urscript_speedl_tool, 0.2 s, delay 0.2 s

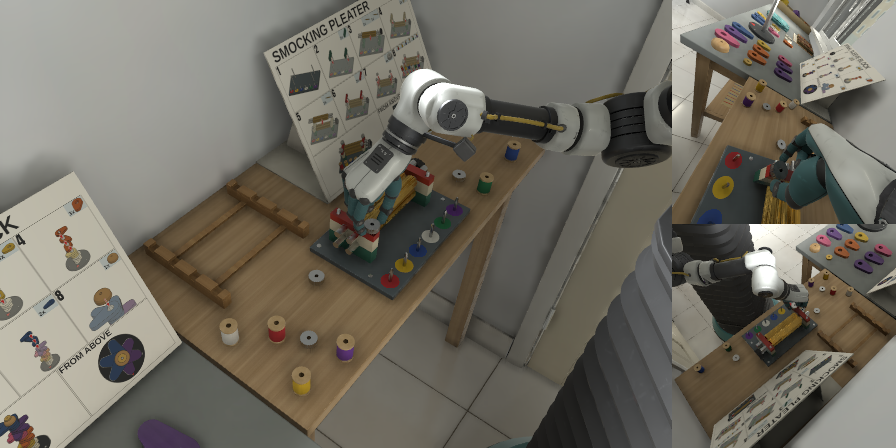R 82 692 686, 0 100 0, -79 0 -61, 16, tips 14 25 124, 16 66 125, 7 45 70, -10 41 62, -21 40 56. Base. Camera 789, 2 71 70, 100 -3 0

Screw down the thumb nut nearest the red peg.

speedl(in_tool([0.000, 0.000, 0.000, 0.00, 0.00, 0.00]), a=5)
rq_move(238)
set_thumb([-0.025, 0.028, -0.004])
set_index([0.022, -0.028, -0.004])
set_middle([0.000, 0.000, 0.000])
set_ring([0.000, 0.000, 0.000])
set_little([0.000, 0.000, 0.000])
set_base([0.000, 0.000, 0.00])
